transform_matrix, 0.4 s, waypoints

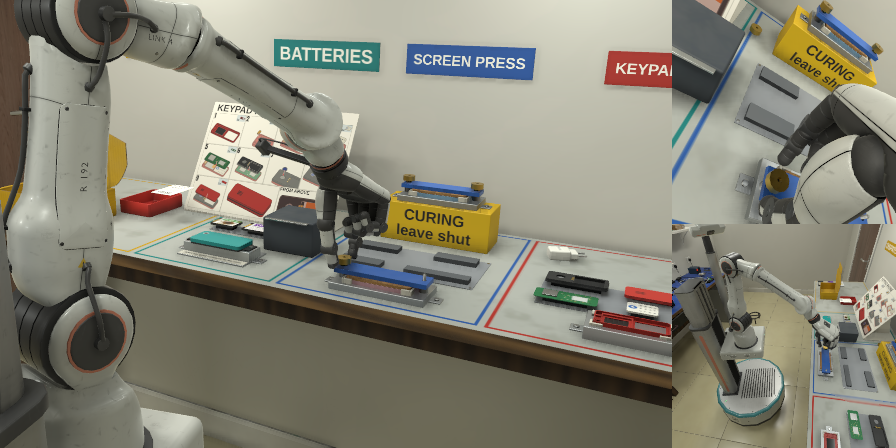R 576 -211 60, -1 0 -100, 93 -37 -1, 24, tips 22 35 177, 22 99 178, 9 62 105, -14 57 94, -30 55 84. Base. Camera -551 -468 463, 93 22 -29, 24 -97 2
matrix: 0.373 0.928 -0.007 0.576 0.928 -0.373 0.002 -0.211 -0.001 -0.007 -1.000 0.060; gripper: 0.024; thumb: 0.022 0.035 0.177; index: 0.022 0.099 0.178; middle: 0.009 0.062 0.105; ring: -0.014 0.057 0.094; little: -0.030 0.055 0.084
base: 0.000 0.000 0.000

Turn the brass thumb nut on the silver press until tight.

matrix: -0.062 0.998 0.000 0.573 0.998 0.062 0.000 -0.215 0.000 0.000 -1.000 0.059; gripper: 0.023; thumb: 0.021 0.036 0.177; middle: 0.009 0.062 0.106; ring: -0.014 0.057 0.093
base: 0.000 0.000 -0.001
